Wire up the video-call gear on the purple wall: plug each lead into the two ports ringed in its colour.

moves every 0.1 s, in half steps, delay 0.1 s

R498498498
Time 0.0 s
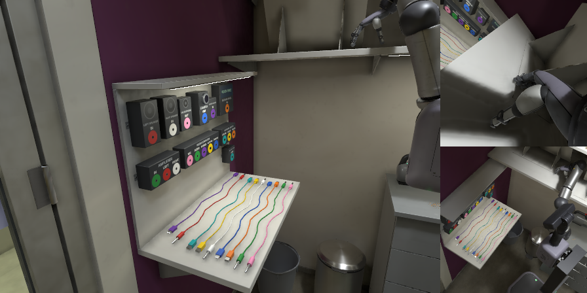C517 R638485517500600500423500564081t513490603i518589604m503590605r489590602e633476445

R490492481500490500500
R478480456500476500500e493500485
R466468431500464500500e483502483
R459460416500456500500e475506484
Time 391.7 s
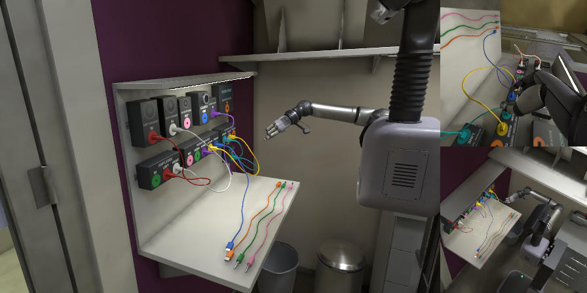C517 R546576518431567527452485414016t513519604i513560605m506537562r492534556e652557498

R494508479492502497500t500504500i500496500
R487516459484506495500
R483524440473510490500t500504500i500495500
R482526434465512485500t500503499i500496499
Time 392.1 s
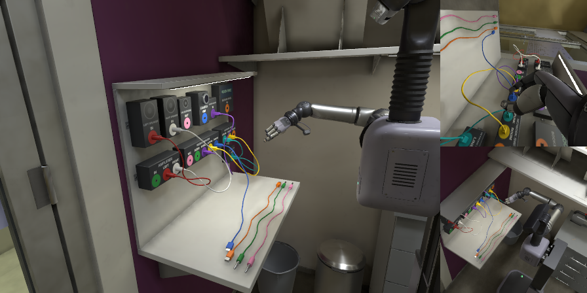C517 R545577515433569525450482415012t513522604i513556605m506537562r492534556e653557498

R484526434459514482500t502518495i503482494m500500498r500500498
R484526434455516482500t500503499i500496499m499500500r500500499
R481524436453516482500t502517494i503484494m500500498r500500498
R481524438453516482500t499493502i498508503m500500501r500500501
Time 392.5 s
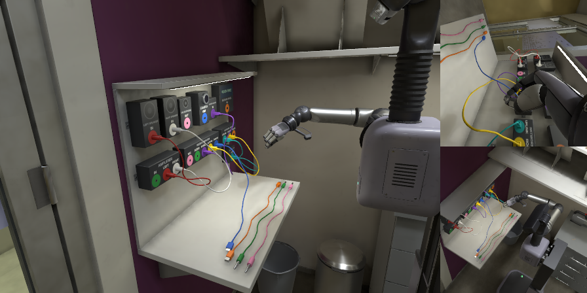C517 R543582505441579514442470424000t514532602i514546603m505537561r492534554e652556499

R477522440453516482500t499492503i498509503
R475522442453518482500t499491503
R473522443453518482500
R471522443453518482500
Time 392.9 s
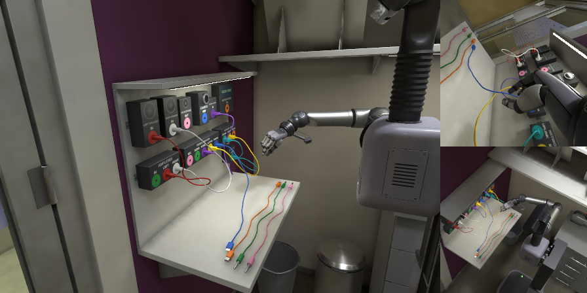C517 R540586496449586499432459439006t513526604i513553605m505537562r492534555e650555500

R467522443453518482500
R463524443453518482500
R459526440453518484500
R457528438451518486500
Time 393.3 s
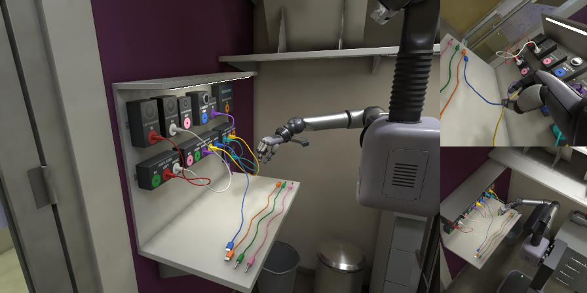C517 R535589487457588481423453457008t513525604i513554605m505537562r492534555e645555502

R455532434451520486500
R454534428453520486500
R450538422453520486500
R451542416455522486500
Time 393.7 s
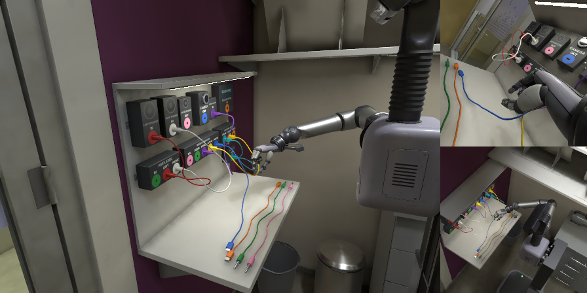C517 R529594476461585463416451477008t513525604i513554605m505537562r492534555e638554505

R451546412455522486500
R454548408455524484500
R456550408457526482500
R459554410460526479500t500496500i500504500
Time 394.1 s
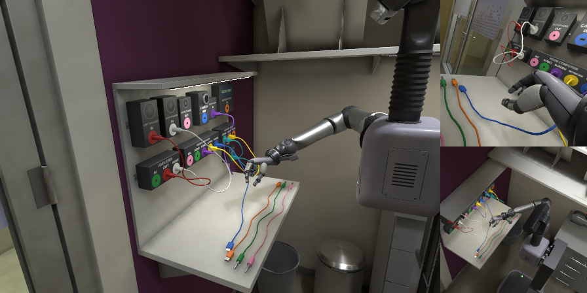C517 R521601462462577448411455499008t513525604i513554605m505537562r492534555e627555508

R461554414462528475500t500495500i500505500
R465556419464528473500
R464558423466528471500
R464560427466528471500
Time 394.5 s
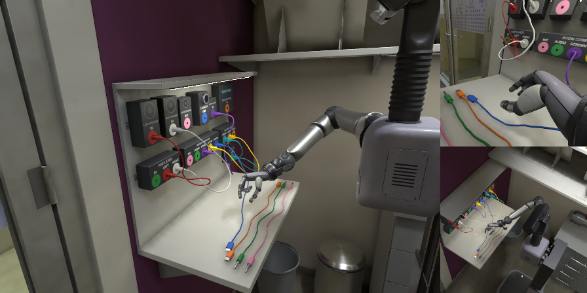C517 R516609449464570438407469520014t513521604i513558605m505537562r492534555e611554508

R464562429468528471500
R464562431468528471500
R466560433472526474500
R469554437476522478500
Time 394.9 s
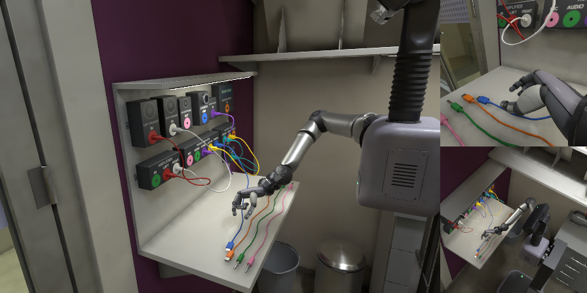C517 R510619438465564432408489537015t513520604i513558605m505537562r492534555e596557506

R478538454485516485500
hold
hold
hold
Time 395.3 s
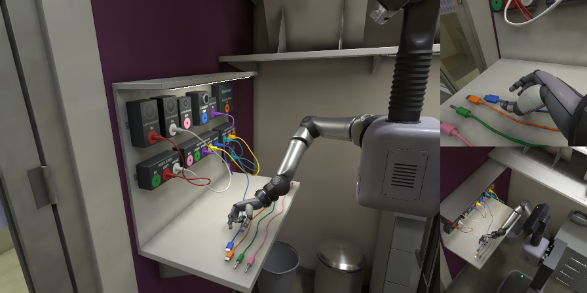C517 R507624432464561430411500545015t513520604i513558605m505537562r492534555e586562501

R500500498500500500500
hold
R496502496500498500500t500504500i500496500
R484512481500486500500i500496499
R471526465500476500500t501508498i501492498m500500498r500500498
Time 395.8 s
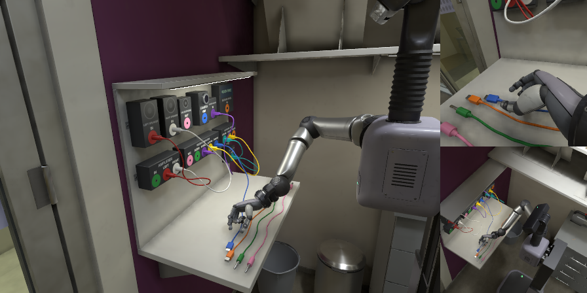C517 R506625432464561429411500545012t513522604i513557606m505537562r492534555e585562501

R469536463500474500500t500501500i500499500m500500501r500500501
R476538472500480500500t500501500i500499500m500500501r500500501
R489530483t499497501i499502501m500500501r500500501
R499516490t499495500i499505500
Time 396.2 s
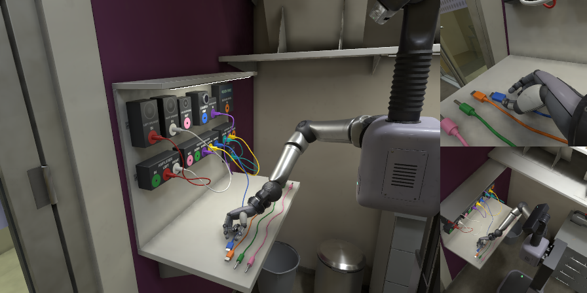C517 R502630427473561425406500534008t513525604i513554605m505537563r492534556e581565498

R503506494t500493500i500507500
R503500494t500494500i500506500
R499500490
R495500484
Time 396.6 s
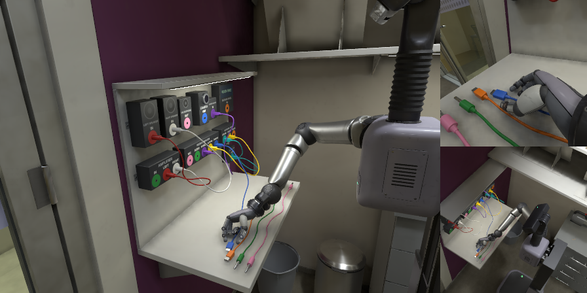C517 R503631426474561425406500533017t513519604i513560605m505537562r492534556e580567497

R494500477
R492500477
R494502481
R497504488
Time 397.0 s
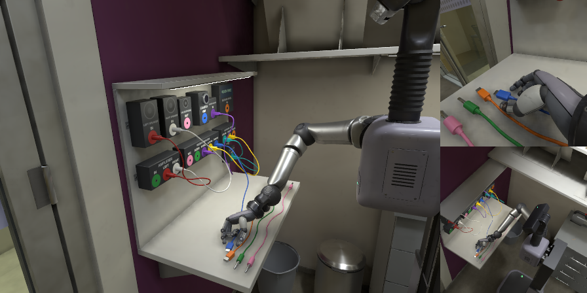C517 R502631423474561425406500533018t513518604i513561605m505537562r492534556e578567496

R499504494
hold
hold
Rt499503500i500497500
Rt499504500i500496500
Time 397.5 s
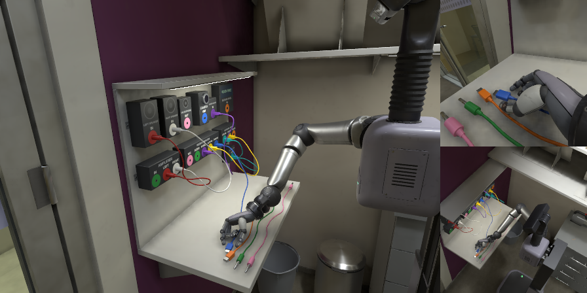C517 R501632423474561425406500533018t514518604i513561605m505537562r492534555e577568495

hold
Rt499504500i500496500
Rt499504500i500496500
Rt499504500i500496500
